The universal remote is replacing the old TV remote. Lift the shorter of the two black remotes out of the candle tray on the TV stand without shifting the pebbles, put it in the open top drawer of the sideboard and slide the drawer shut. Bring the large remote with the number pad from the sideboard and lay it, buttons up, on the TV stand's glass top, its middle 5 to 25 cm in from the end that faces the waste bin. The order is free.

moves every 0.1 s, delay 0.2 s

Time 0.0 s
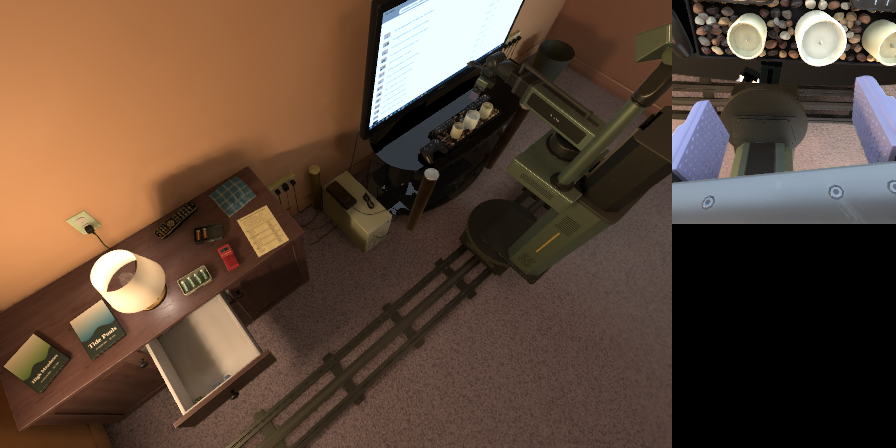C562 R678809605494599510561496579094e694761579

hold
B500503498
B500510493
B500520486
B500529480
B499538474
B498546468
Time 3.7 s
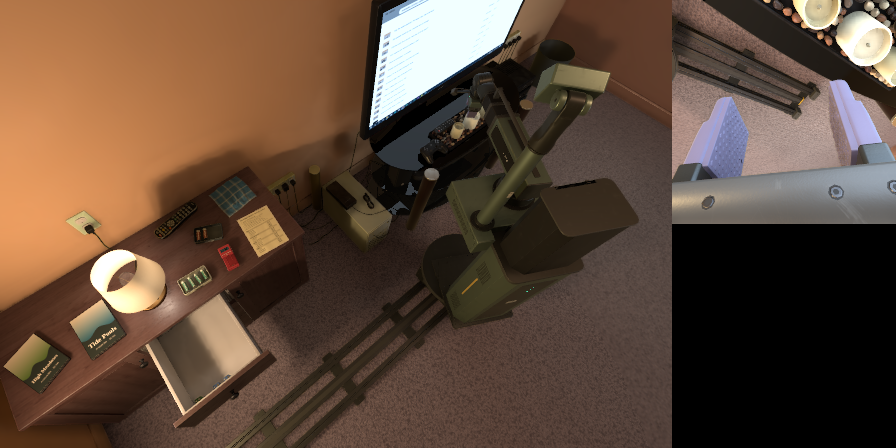C562 R663809576511598515485487598062e661761543

R497498512496457489500
R496499511495457489500
R496498511494457489500
R496498512494458488500
R496498512494458488500
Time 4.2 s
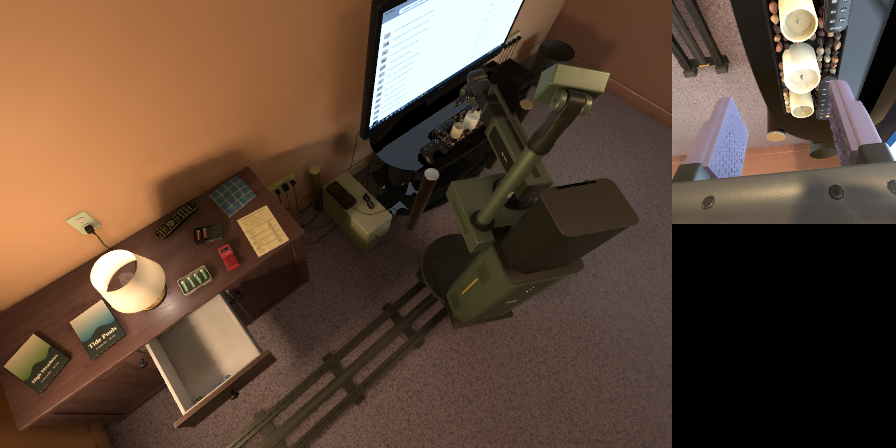C562 R661808582517597518420503561062e657761548

R495499512493458488500
R495499512492457487500
R494498511491458487500
R495497511491458487500
R495497512491459487500
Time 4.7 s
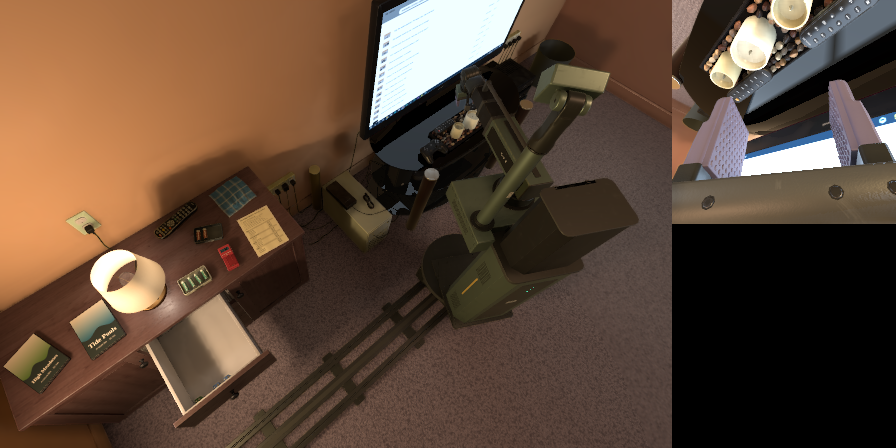C562 R658807588525595521406528482062e651761553

R494497512490459486500
R494498511490459486500
R494498511489459486500
R494497511488459485500
R493497512488459485500
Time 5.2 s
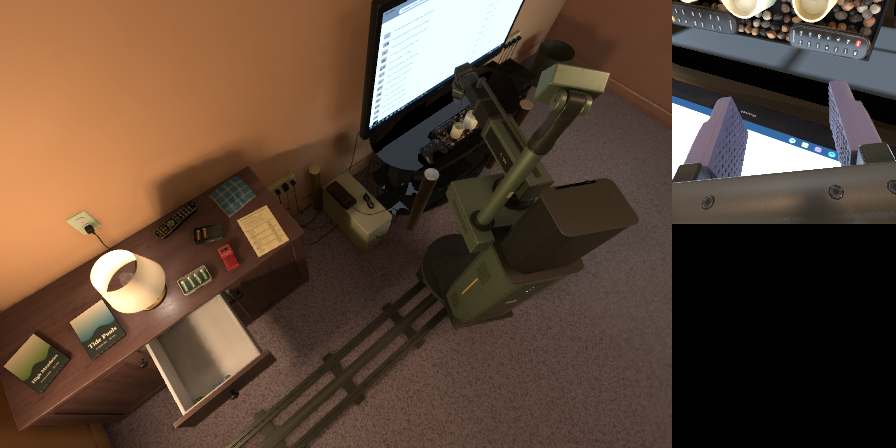C562 R655806595531592525458537417062e646761558

R493496511488460485500
R493496511488461485500
R494497510489466486500
R495498508490471488500
R496498506492477490500
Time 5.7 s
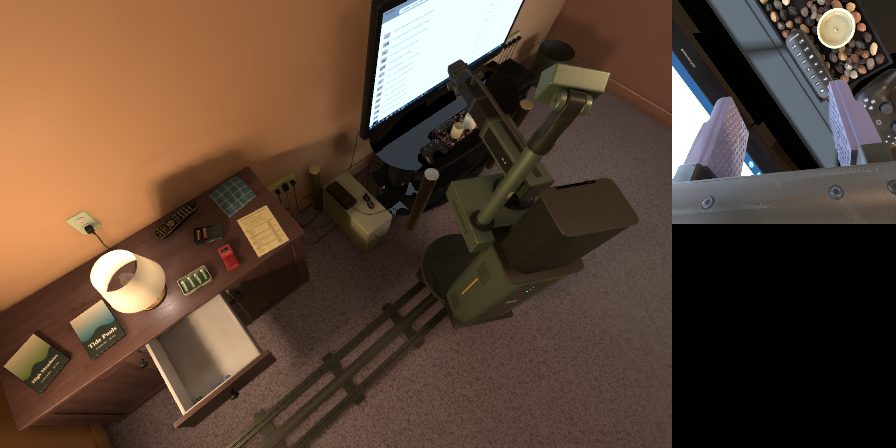C562 R651804601536588529535516408062e641761563

R496498505494483492500
R497499504496489495500
R499500502498493497500
hold
R500500500
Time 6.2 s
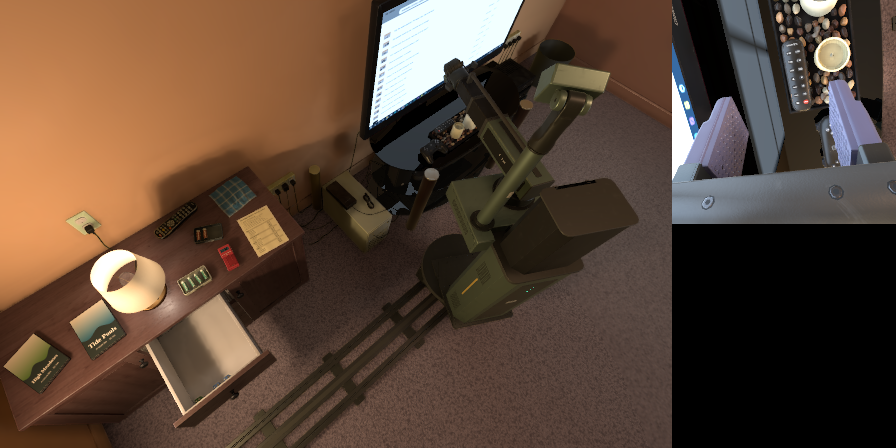C562 R650803603539587531563500422062e638761564

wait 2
R500501500
R500505500e500504500
R500510500e500510500
R500516500e500515500
R500520500e500520500
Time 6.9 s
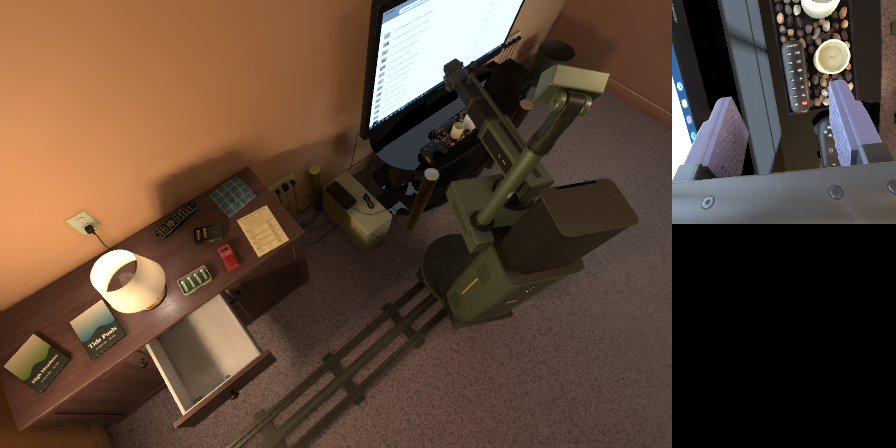C562 R650806603539587531563500422062e638763564

R500525500e501521501
R500528500e502522502
R500528500e502521502
R500528500e501521501
R500527500e500521501
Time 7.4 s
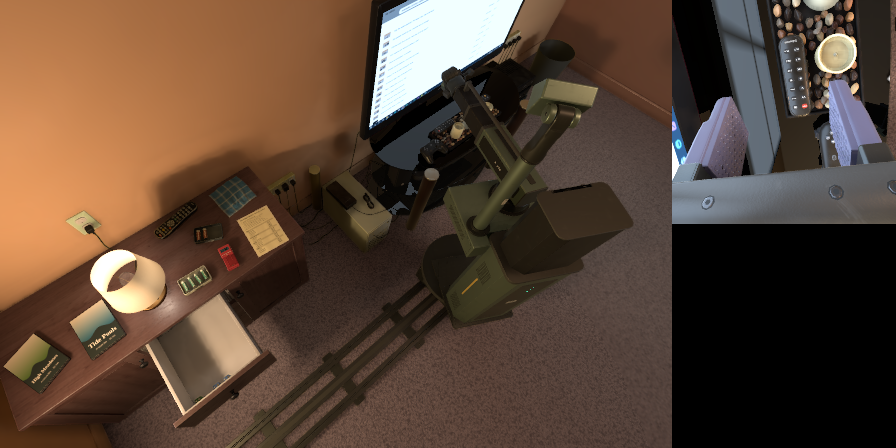C562 R650817603538587531563500422062e638775564

R500526500e500521500
R499527500e500521501
R499527500e500521501
R500526500e500521500
R500526500e500521500
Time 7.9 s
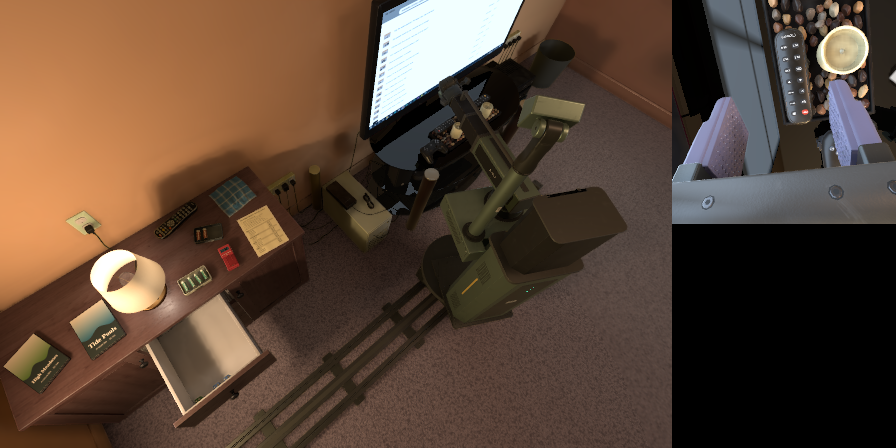C562 R649829603538587530563500422062e638788564

R500527500e501521501
R500527500e501521501
R500526500e501521500
R500526500e500521500
R500526500e501521500
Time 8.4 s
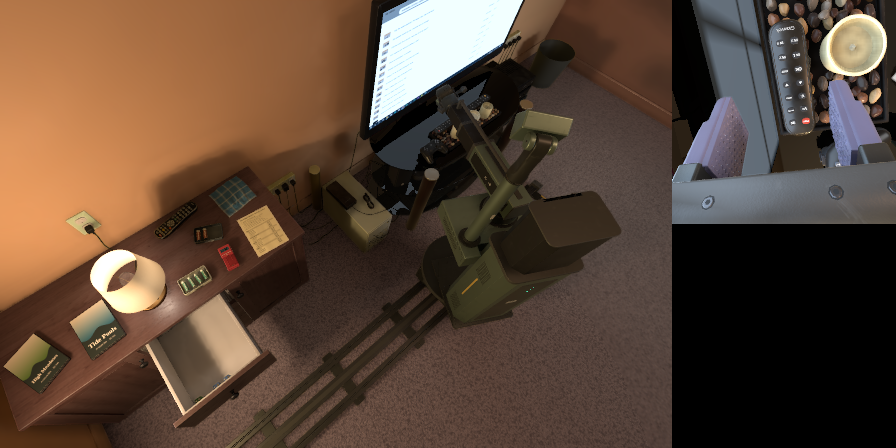C562 R650842603538587531563500422062e638800564

R500526500e500521500
R500523500e500521500
R500519500e498520499
R500512500e499513499
hold
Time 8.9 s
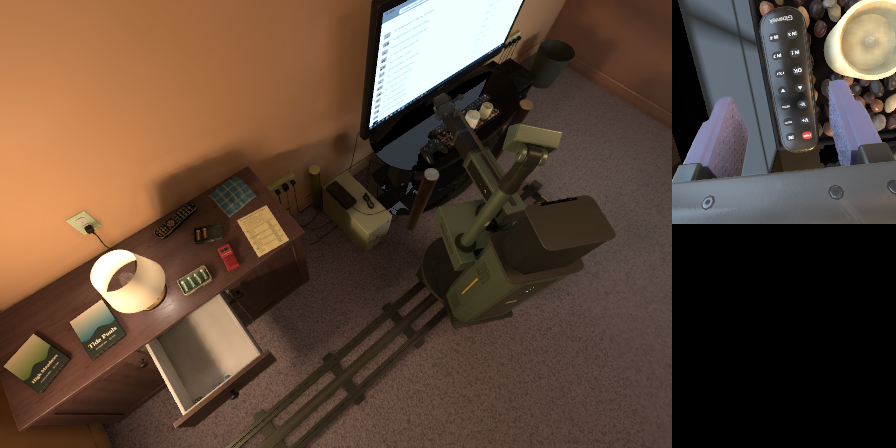C562 R650854603539587531563500422062e638812564

hold
hold
hold
R500501500
R500505500e500505500
R500512500e500512500
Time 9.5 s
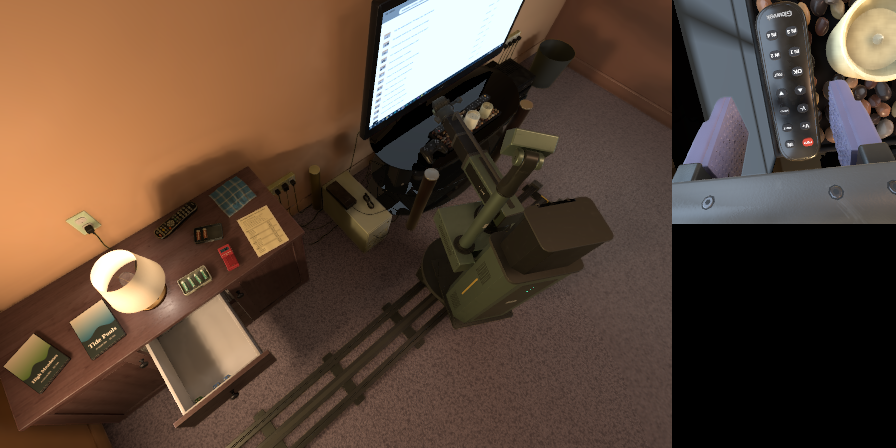C562 R650856603539587532563500422062e638814564

R500520500e501518501
R500523500e501522501
R500521500e500521500
R500514500e500514500
hold
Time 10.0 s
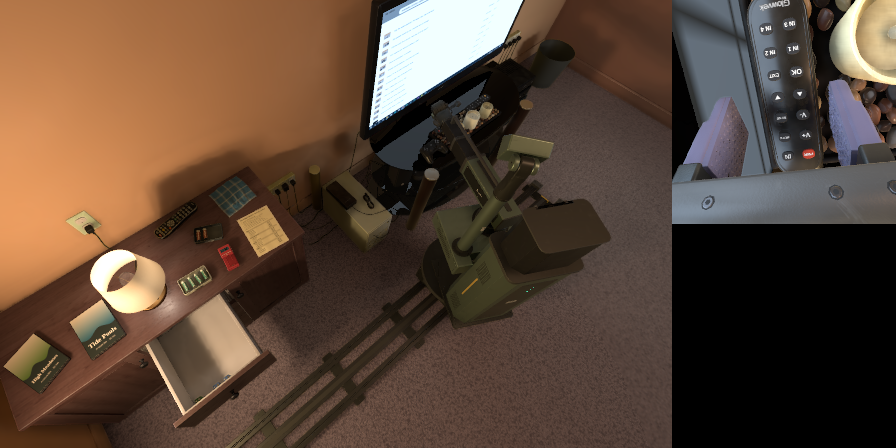C562 R650864603539587531563500422062e638823564

hold
R501500499
R501500499500499500460
R501500499500499500460
R500500499500500500460
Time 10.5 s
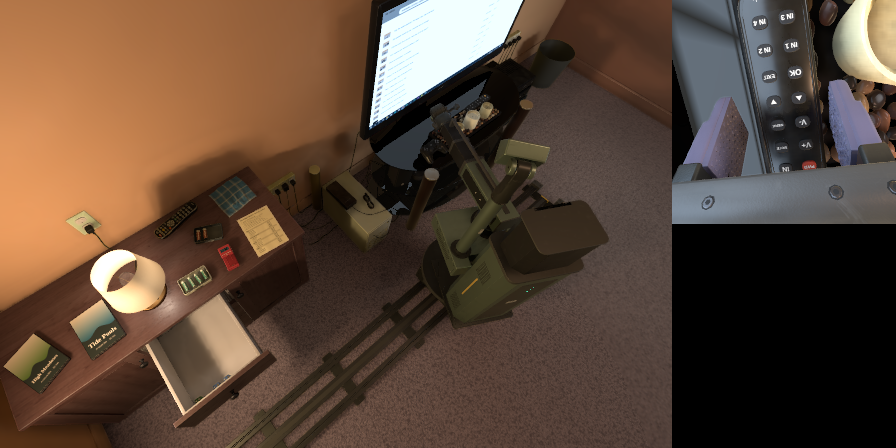C562 R650867603539587532563500422062e638825564

R500500500
R500500500500500500460
R500500500500500500460
R500500500500500500490
R500500500500500500490
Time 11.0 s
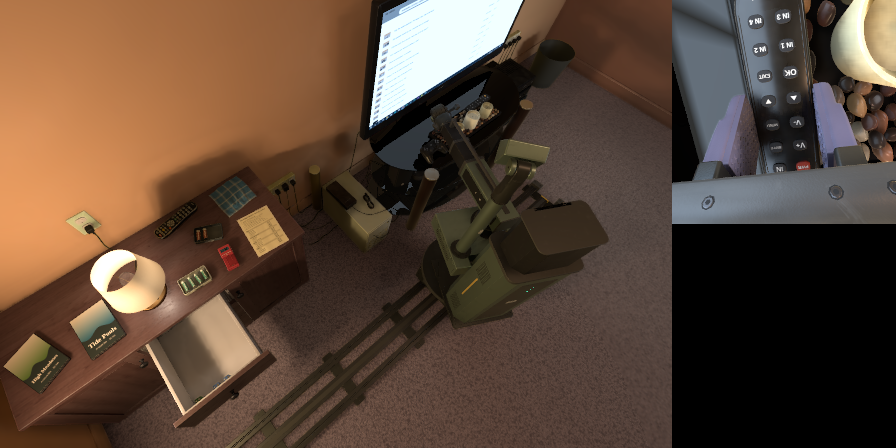C562 R650867603539586532563500422042e638825563

R500500500500500500490
hold
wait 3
R500498500
R500494500e500493501
R500487500e500487501
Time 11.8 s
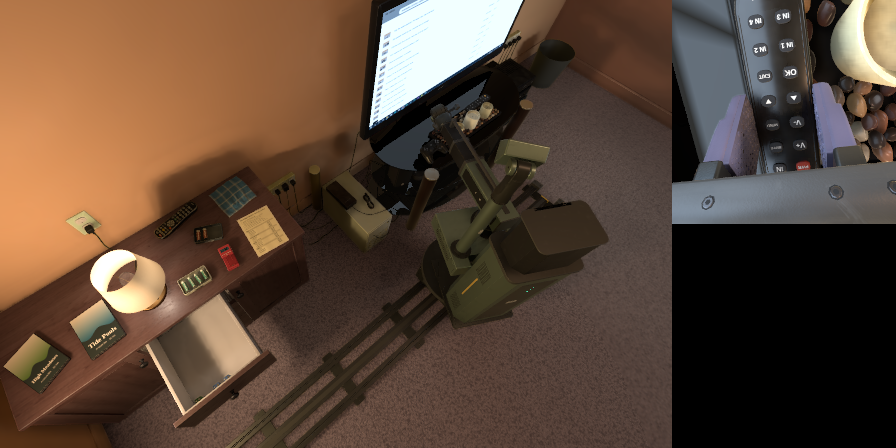C562 R650867603539586532563500422042e638824563

R500481500e500482500
R500475500e499479499
R500471500e497478498
R500471500e498478498
R500474500e500479500
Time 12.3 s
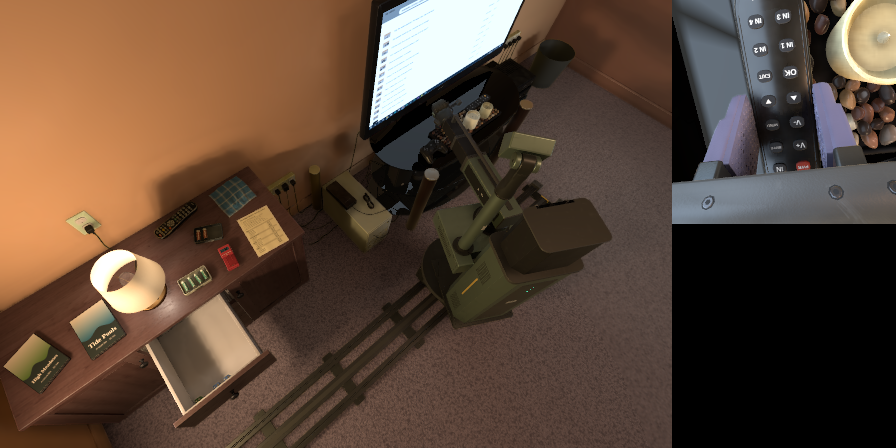C562 R650855603540586533563500422042e638815563

R500474500e500479500
R500473500e499479500
R500474500e500479500
R500473500e500479500
R500473500e499479500
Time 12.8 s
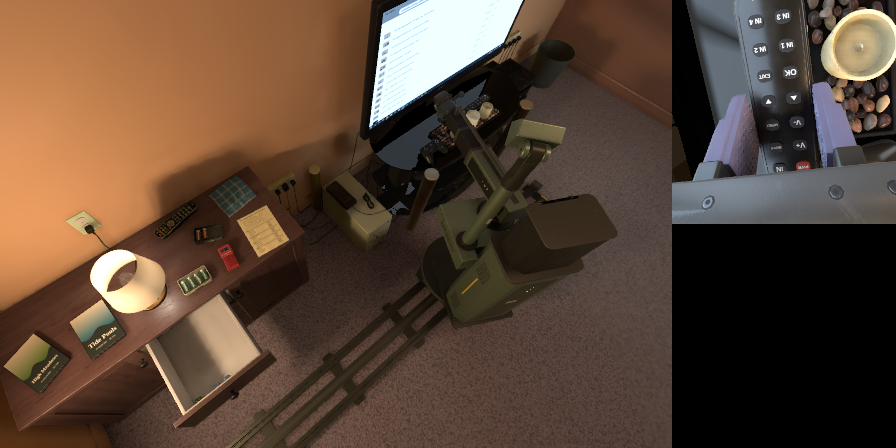C562 R650844603540586533563500422042e638802563

R500473500e500479500
R500475500e500479500
R500479500e501479501
R500485500e502484502
hold
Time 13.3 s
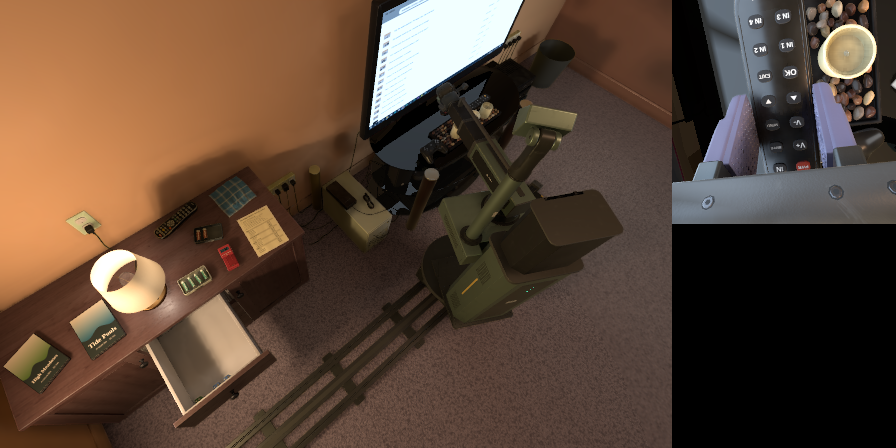C562 R650832603539586532563500422042e638790563

hold
hold
hold
hold
B499501501
B497505504
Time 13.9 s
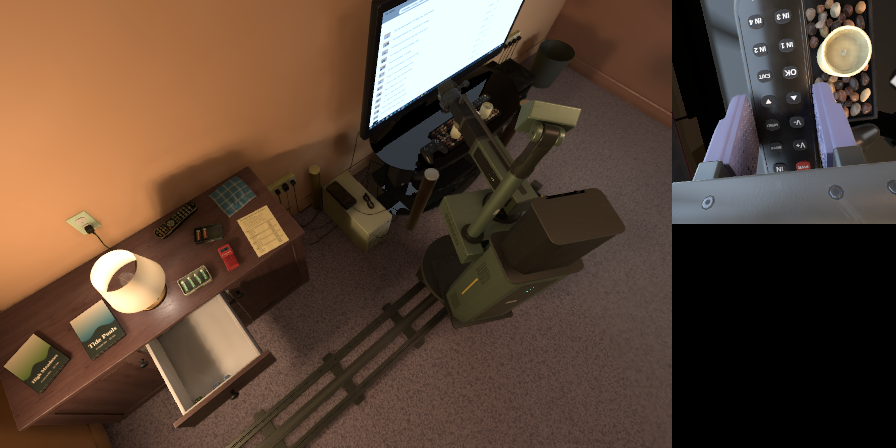C562 R650830603539587532563500422042e638788563

B494511509
B490518515
B488525519
B485531523
B482536527
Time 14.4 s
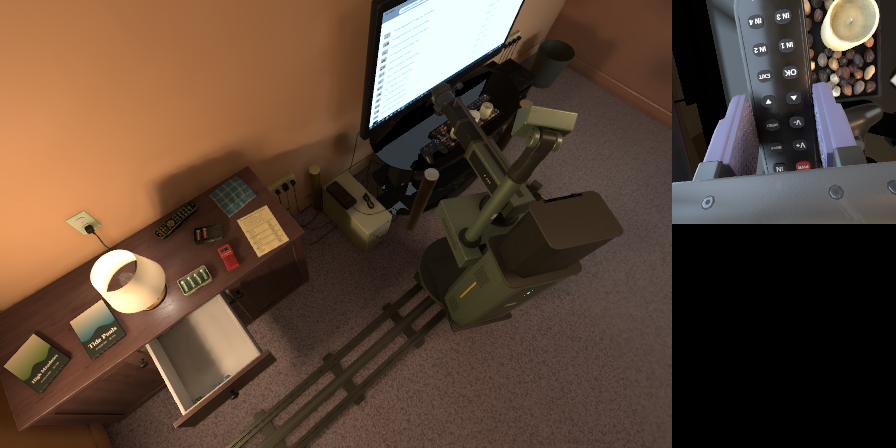C562 R636830596537587533566500425042e626788556

B481541531
B480547535
B480552538
B480557541
B480560543
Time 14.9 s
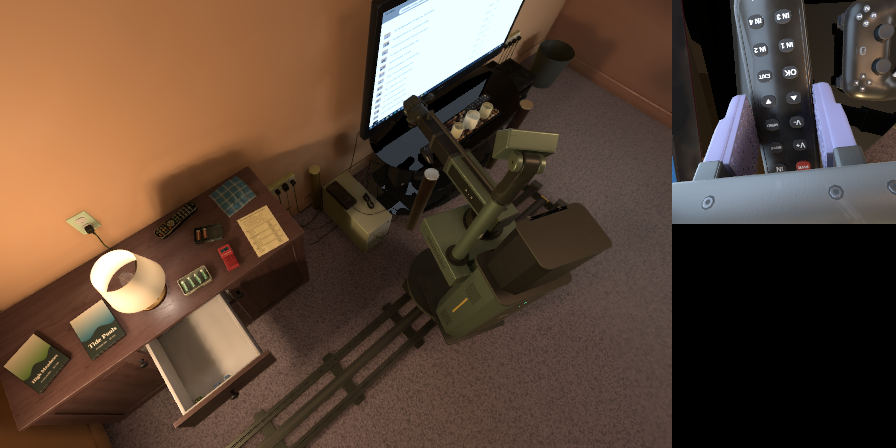C562 R594830574533587538575500434042e590788533

B481564544
B483566545
B485568547
B487569547
B490569546
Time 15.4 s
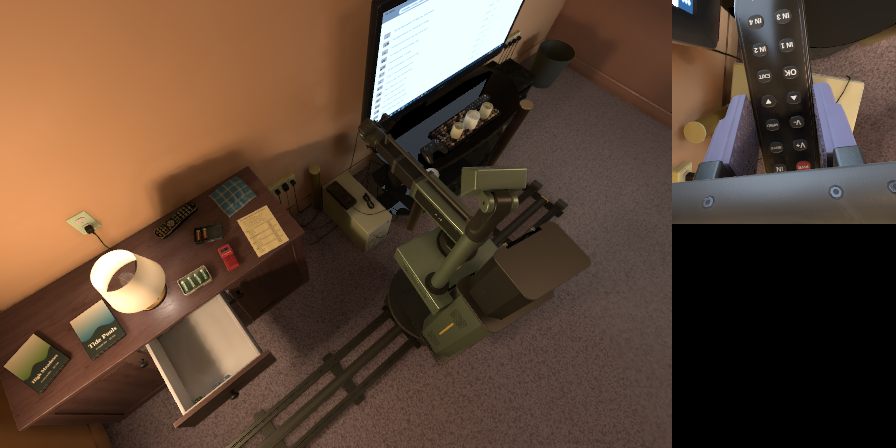C562 R538830538526586543585500448042e540788497

B493568545
B495566544
B498563542
B500559540
B501555538
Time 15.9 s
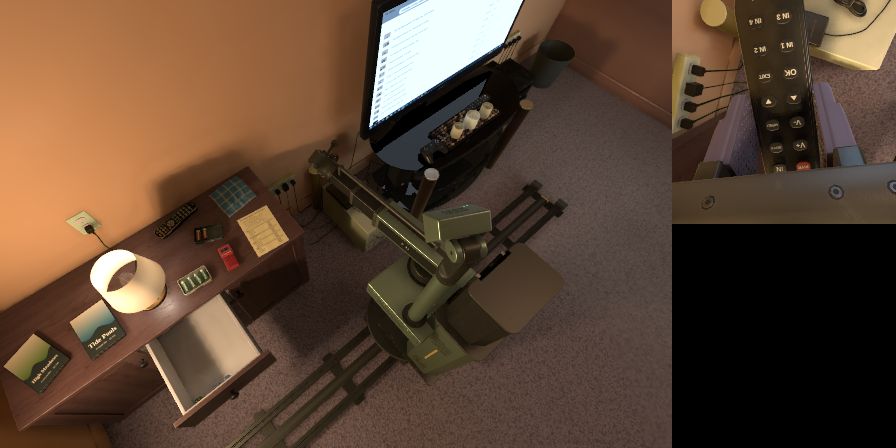C562 R483830498518586547593500464042e492788458

B503550534
B504544530
B504538527
B505532523
B504526518
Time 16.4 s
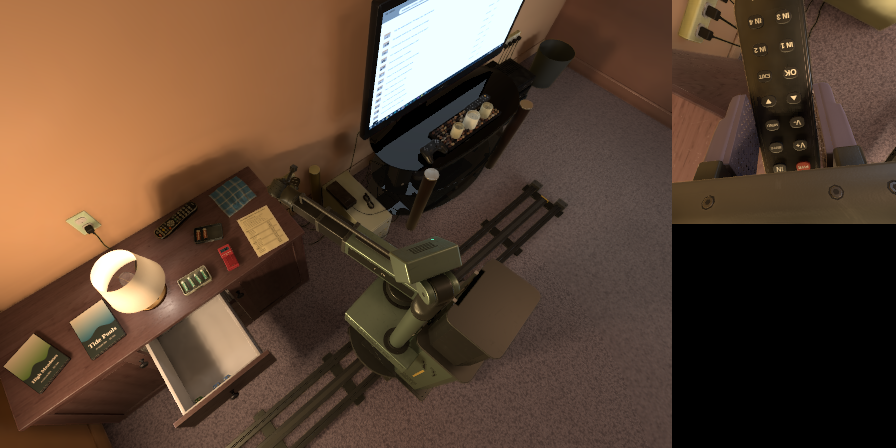C562 R446830466512586549597500476042e460788428

B503519513
B503512509
hold
hold
hold
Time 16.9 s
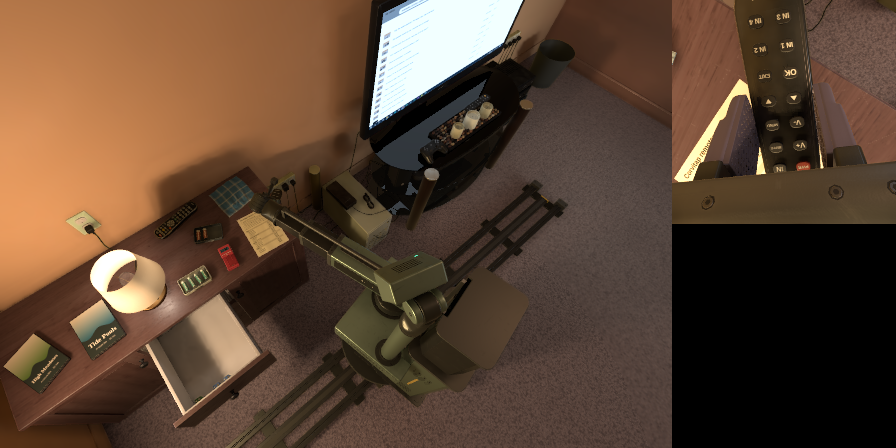C562 R433830454510586549598500480042e449788417

hold
hold
R502499488501498500500
R503498475502495500500
R505497463503493499500
R505497455503491499500
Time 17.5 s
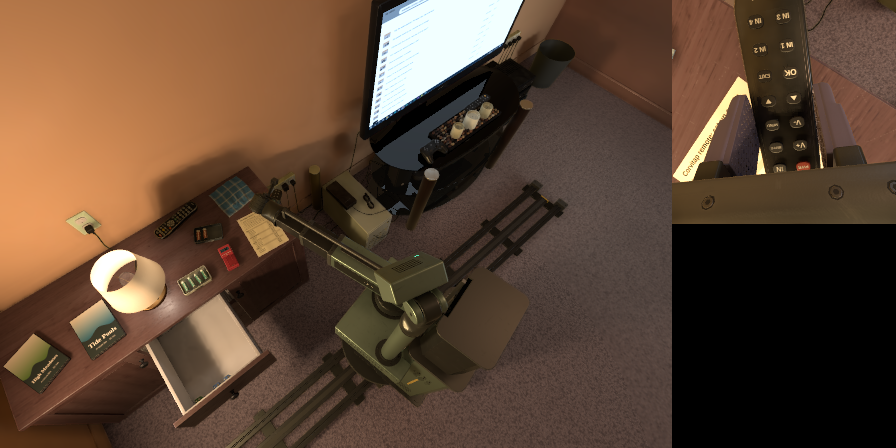C562 R434830449508586551599501484042e451788411

R503497451503489500500
R500497451503488500500
R494498451502486500500
R489498452501484500500
R484499455501483500500
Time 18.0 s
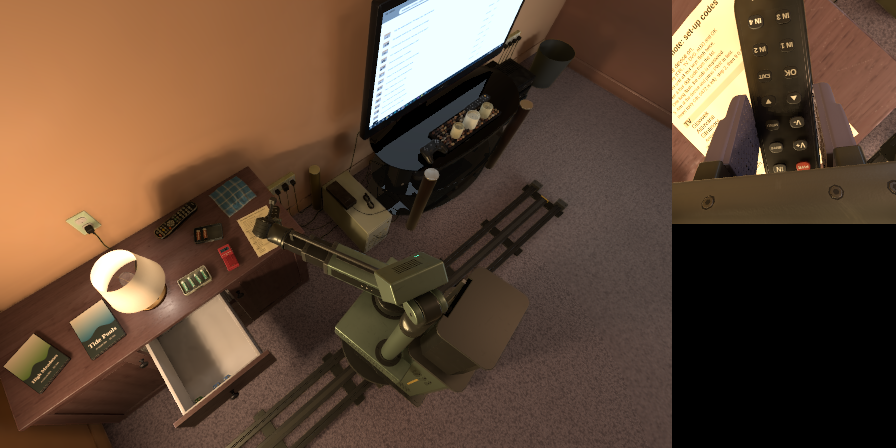C562 R435828426499583556600500503042e459788386

R481500458501483500500
R479501460500483500500
R477500462499482500500
R476501463499482501500
R475501464499482501500
